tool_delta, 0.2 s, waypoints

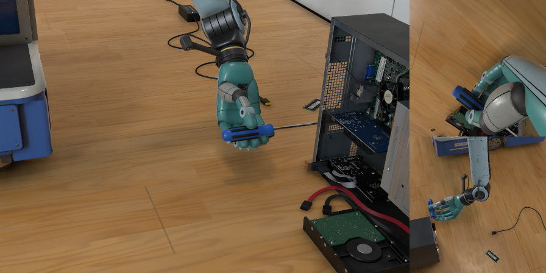R 93 484 925, 32 6 -95, -9 100 3, 18, tips 19 38 148, 27 75 149, 5 73 149, -15 71 144, -33 70 130. Camera 573, 1 47 88, 100 -3 0

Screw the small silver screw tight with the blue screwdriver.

R502499499500500500485t497519494i498489496m500495498r500497499l500500500
